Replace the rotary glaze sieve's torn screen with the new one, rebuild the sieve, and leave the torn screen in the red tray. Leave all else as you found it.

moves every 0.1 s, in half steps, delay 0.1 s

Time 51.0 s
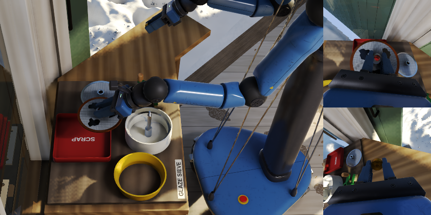C550 R513837628422562489507526596031e637814644 L471837524423563513516499599023e594810529

L435570493
L463570497
L491560497
L504536499
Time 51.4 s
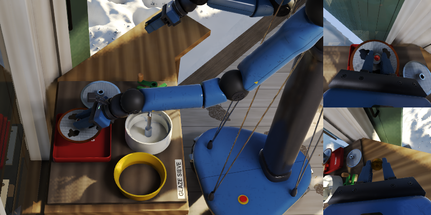C550 R513837628422562489507526596031e637814644 L456850522423563512515500599023e580802527

hold
hold
hold
L500502500
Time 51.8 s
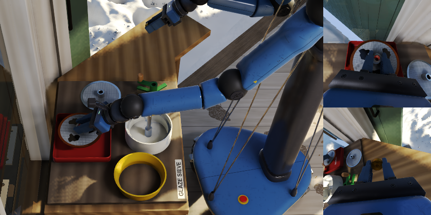C550 R513837628422562489507526596031e637814644 L456855522423563511515500599023e579801527

hold
hold
hold
L502522499
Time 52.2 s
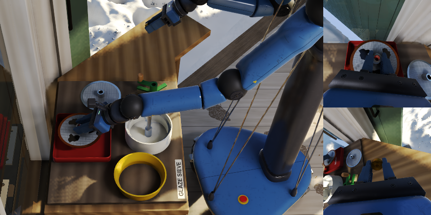C550 R513837628422562489507526596031e637814644 L456855522423563511515500599023e579801527

L501544497
L501544497
L501534497499500498500
L502526499
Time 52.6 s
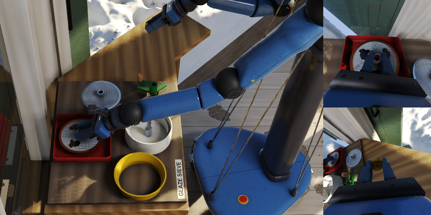C550 R513837628422562489507526596031e637814644 L456863522423563511515500599023e576799527

L500520500
L500510500
hold
hold
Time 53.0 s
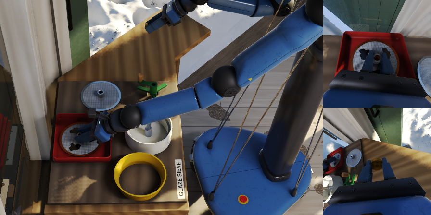C550 R513837628422562489507526596031e637814644 L456867522423563511515500599023e573797526

L500500500500500500519
hold
hold
hold
hold
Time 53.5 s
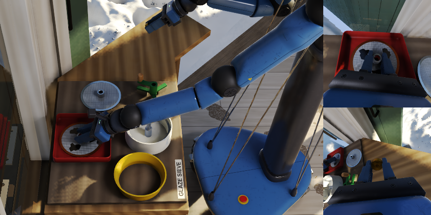C550 R513837628422562489507526596031e637814644 L456867522423563511515500599033e573796526

hold
L504496501
L515476500
L529456497
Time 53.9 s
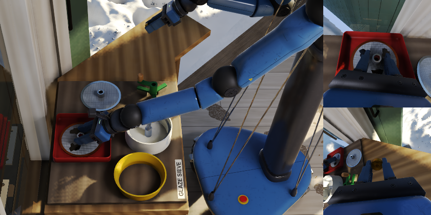C550 R513837628422562489507526596031e637814644 L457866522424563511515500599042e574797526

L536450514501504502500
L540456548503510501500
L537468581503514501500
L532482597501518504500
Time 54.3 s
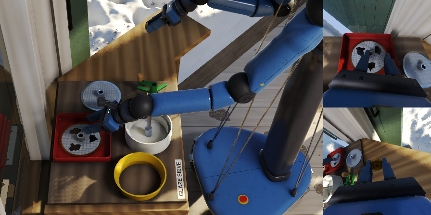C550 R513837628422562489507526596031e637814644 L465856528424563516520499598042e587806529

L527494602501518504500
L527500601501518504500
L527506601501520504500
L527512601501520504500
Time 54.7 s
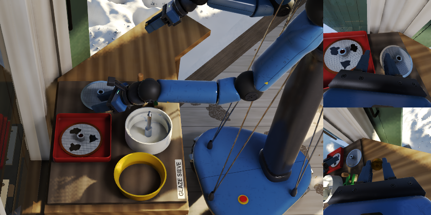C550 R513837628422562489507526596031e637814644 L472855554425560528535500594042e595811536

L525512589501516504500
L522510571501512502500
L514506546503508501500
L506504519502504499500
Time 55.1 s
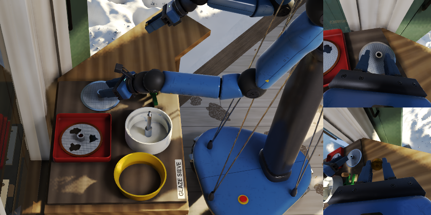C550 R513837628422562489507526596031e637814644 L476858569427559535543500590042e598812539

hold
hold
hold
hold
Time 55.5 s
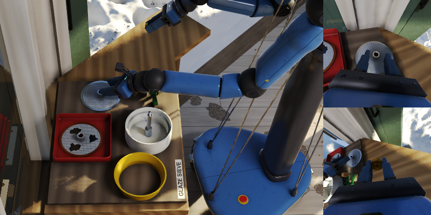C550 R513837628422562489507526596031e637814644 L477858570428559536544500590042e598812539

hold
L491512505
L483526507
L480532508
L480532508498500501500
